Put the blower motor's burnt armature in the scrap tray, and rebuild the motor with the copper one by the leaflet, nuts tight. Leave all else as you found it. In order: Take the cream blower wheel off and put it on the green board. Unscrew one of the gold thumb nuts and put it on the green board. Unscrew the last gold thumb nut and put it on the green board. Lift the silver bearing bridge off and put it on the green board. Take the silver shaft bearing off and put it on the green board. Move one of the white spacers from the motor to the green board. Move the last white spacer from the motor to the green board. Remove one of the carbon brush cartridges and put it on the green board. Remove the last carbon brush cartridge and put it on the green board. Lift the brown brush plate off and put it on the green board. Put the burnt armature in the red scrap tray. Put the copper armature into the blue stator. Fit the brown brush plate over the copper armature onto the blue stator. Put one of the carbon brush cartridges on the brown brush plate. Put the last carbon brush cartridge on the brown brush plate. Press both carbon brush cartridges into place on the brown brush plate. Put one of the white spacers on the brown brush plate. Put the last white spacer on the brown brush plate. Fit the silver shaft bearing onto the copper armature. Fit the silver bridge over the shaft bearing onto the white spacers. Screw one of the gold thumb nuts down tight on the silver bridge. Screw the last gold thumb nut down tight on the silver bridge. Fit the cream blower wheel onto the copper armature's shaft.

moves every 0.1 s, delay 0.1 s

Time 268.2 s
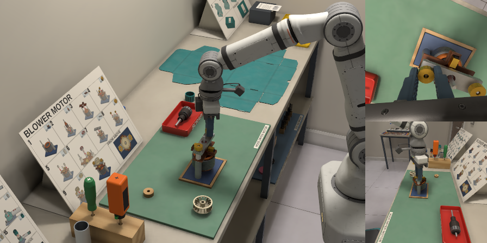C533 R519733590500600500506500400024e604637577

hold
hold
R500500500500496500500
R500500500500476500500
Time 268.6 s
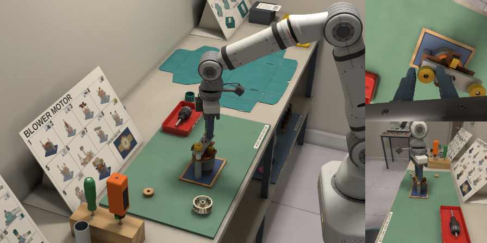C533 R519733590500600500507500400032e604637577

R500500500500455500500
R500500500500444500500
R501500500500442500500
R501500500500442500500
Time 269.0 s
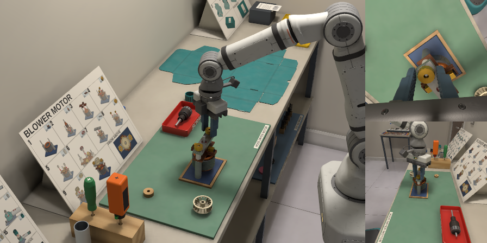C533 R519733590500600500567500426032e603637577

R500499500500442500500
R499499500500442500500
R500500500500442500500
R500500500500442500500
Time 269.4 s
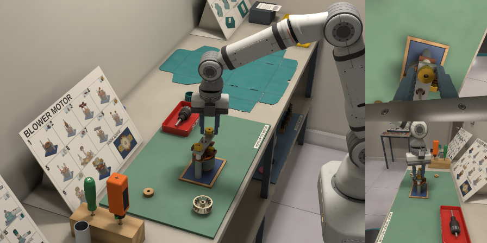C533 R519733590500600500600500504032e604637577

R500500500500442500500
R500500500500442500500
R501500500500442500500
R500499500500442500500
